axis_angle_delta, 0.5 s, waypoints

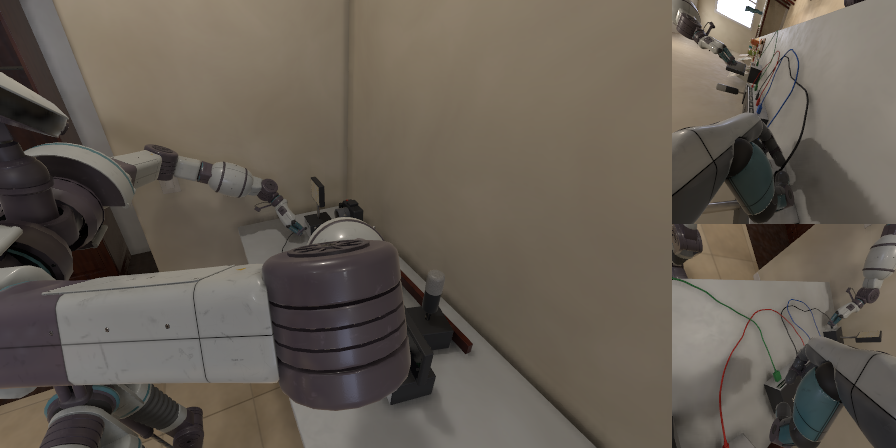R 652 1 176, 61 -11 -78, -30 89 -35, 19, tips 24 31 133, 26 86 135, 8 54 93. L 631 606 32, 58 4 -81, -7 100 0, 1, tips 24 -42 133, 27 -72 135, 9 -54 93. Base. Camera 362 -608 805, 30 81 -51, 94 -35 -1

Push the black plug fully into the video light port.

right position: 0.0 0.0 0.0; gripper: 1.9; thumb: 0.0 0.0 0.0; index: 0.0 0.0 0.0; middle: 0.0 0.0 0.0
left position: 0.6 0.1 0.0; gripper: 0.0; thumb: 0.0 -0.1 0.0; index: 0.0 0.4 0.0; middle: 0.0 0.0 0.0
base: 0.0 0.0 0.0
